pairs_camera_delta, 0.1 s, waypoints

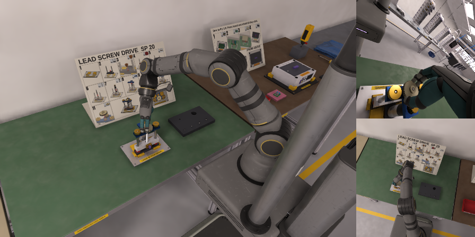R -118 30 937, -9 76 65, -15 63 -76, 34, tips 13 16 105, 21 63 105, 6 63 105. Base. Camera 788, 9 -74 -66

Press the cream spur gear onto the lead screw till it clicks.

position x=+3 y=-17 z=-16 rotation rx=+0.3 ry=+0.2 rz=+0.2 grip=-14 thumb thumb_x=+1 thumb_y=+14 thumb_z=-3 index index_x=-1 index_y=-8 index_z=-1 middle middle_x=-1 middle_y=-7 middle_z=-2 | base forward=+0 left=+0 turn_left=+0.0
